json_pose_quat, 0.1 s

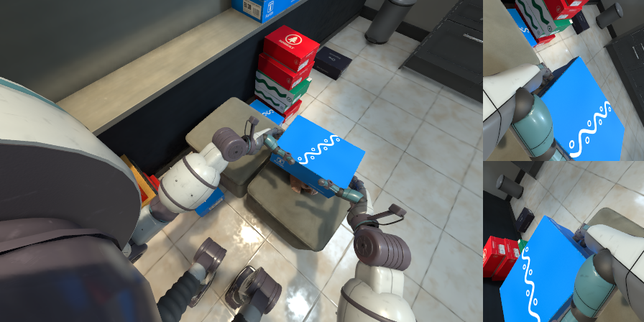R 587 -86 624, 34 90 -28, 70 -44 -57, 119, tips 22 -44 130, 30 159 131, 6 161 131. L 591 87 630, 35 -89 -28, -70 -45 55, 119, tips 21 44 130, 29 -159 131, 5 -161 131. Base. Head 37 65. Camera 226 37 1208, 33 26 -91, 61 -79 0
{"right": {"position": [0.587, -0.086, 0.624], "rotation": [0.478, -0.766, -0.226, -0.365], "gripper": 0.119, "thumb": [0.022, -0.044, 0.130], "index": [0.030, 0.159, 0.131], "middle": [0.006, 0.161, 0.131]}, "left": {"position": [0.591, 0.087, 0.630], "rotation": [0.471, 0.767, -0.232, 0.369], "gripper": 0.119, "thumb": [0.021, 0.044, 0.130], "index": [0.029, -0.159, 0.131], "middle": [0.005, -0.161, 0.131]}, "base": [0.000, 0.000, 0.000], "head": [0.653, 1.136]}

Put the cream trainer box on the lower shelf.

{"right": {"position": [0.583, -0.065, 0.629], "rotation": [0.518, -0.737, -0.251, -0.355], "index": [0.032, 0.142, 0.140], "middle": [0.007, 0.136, 0.141]}, "left": {"position": [0.587, 0.065, 0.633], "rotation": [0.512, 0.738, -0.255, 0.359], "index": [0.029, -0.142, 0.141], "middle": [0.006, -0.139, 0.140]}, "base": [-0.053, 0.000, 0.000]}
